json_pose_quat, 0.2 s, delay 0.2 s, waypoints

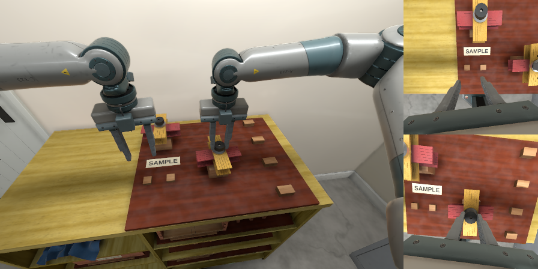R 519 -122 153, 0 0 -100, -5 -100 0, 36. L 479 123 191, 0 1 -100, 13 -99 -1, 59. Base. Camera 138 -11 557, 73 -10 -67, -13 -99 0
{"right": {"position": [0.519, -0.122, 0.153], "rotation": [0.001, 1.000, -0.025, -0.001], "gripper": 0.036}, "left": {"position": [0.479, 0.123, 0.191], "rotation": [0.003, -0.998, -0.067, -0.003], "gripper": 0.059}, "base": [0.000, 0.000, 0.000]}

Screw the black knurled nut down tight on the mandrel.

{"right": {"rotation": [0.000, 0.850, -0.527, 0.002], "gripper": 0.031}, "left": {"position": [0.480, 0.123, 0.190]}}
